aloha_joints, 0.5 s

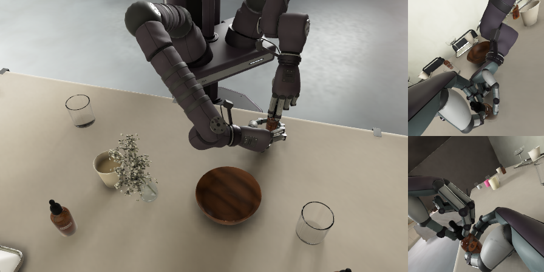R joints 35 44 26 87 45 58 -43, 581 -137 44, -36 87 -35, 92 38 1, 28, tips 15 18 139, 23 61 140, 7 61 140, -9 37 57, -23 36 52. L joints -39 35 -1 103 -31 21 18, 576 -133 91, -1 0 -100, -74 67 1, 16, tips 14 -26 139, 24 -57 140, 6 -58 139, -9 -36 58, -23 -35 52. Torso joints 344. Camera 1112 -700 791, -59 35 -73, 51 86 -1
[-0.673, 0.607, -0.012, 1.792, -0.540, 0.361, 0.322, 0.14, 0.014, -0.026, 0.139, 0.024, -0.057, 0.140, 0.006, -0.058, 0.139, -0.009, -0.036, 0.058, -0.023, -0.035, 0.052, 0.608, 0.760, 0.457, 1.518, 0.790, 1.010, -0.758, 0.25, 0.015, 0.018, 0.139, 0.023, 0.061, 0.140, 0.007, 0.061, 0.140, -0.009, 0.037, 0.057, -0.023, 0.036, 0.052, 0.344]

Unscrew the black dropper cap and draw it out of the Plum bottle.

[-1.253, 0.841, -0.609, 1.727, -0.588, 0.629, 1.401, 0.01, 0.018, -0.041, 0.135, 0.022, -0.050, 0.138, 0.006, -0.052, 0.137, -0.009, -0.037, 0.058, -0.023, -0.035, 0.052, 0.609, 0.763, 0.455, 1.520, 0.789, 1.004, -0.762, 0.12, 0.014, 0.056, 0.127, 0.020, 0.042, 0.131, 0.006, 0.042, 0.132, -0.009, 0.037, 0.057, -0.023, 0.036, 0.052, 0.343]
